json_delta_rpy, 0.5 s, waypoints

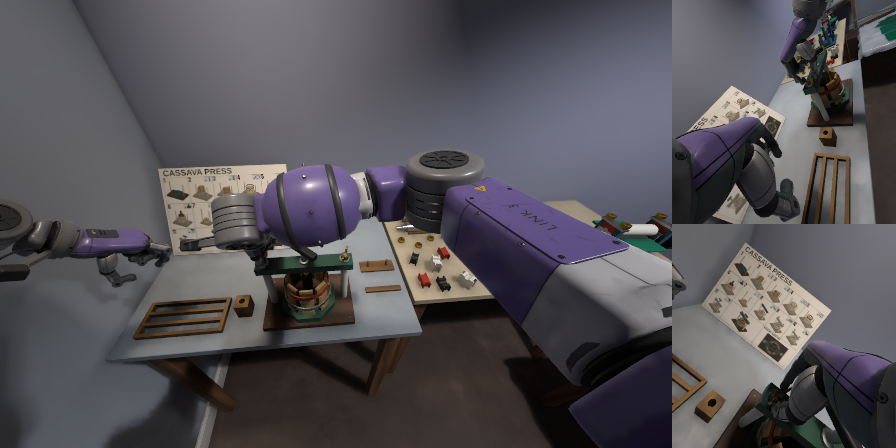R 524 39 201, 0 0 -100, 99 -13 0, 9, tips 15 30 124, 15 64 125, 6 44 74, -10 40 66. L 551 282 203, 0 0 -100, -50 87 0, 21, tips 17 -22 106, 17 -72 108, 6 -44 74, -10 -40 66. Base. Camera 138 -25 606, 73 -22 -65, -29 -96 0

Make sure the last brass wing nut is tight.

{"right": {"position": {"x": -0.1, "y": 0.9, "z": 0.4}, "rotation": {"roll": 0.2, "pitch": 0.0, "yaw": -19.0}, "grip": 0.00, "thumb": {"thumb_x": 0.2, "thumb_y": 2.9, "thumb_z": -1.0}, "index": {"index_x": 0.4, "index_y": -3.6, "index_z": -0.5}, "middle": {"middle_x": 0.0, "middle_y": 0.0, "middle_z": -2.5}, "ring": {"ring_x": 0.0, "ring_y": 0.0, "ring_z": -2.1}}, "left": {"position": {"x": 0.0, "y": 0.3, "z": 0.1}, "index": {"index_x": 0.0, "index_y": -0.1, "index_z": 0.0}, "middle": {"middle_x": 0.0, "middle_y": 0.0, "middle_z": 0.1}, "ring": {"ring_x": 0.0, "ring_y": 0.1, "ring_z": -0.5}}, "base": {"forward": 0.1, "left": 0.0, "turn_left": 0.0}}
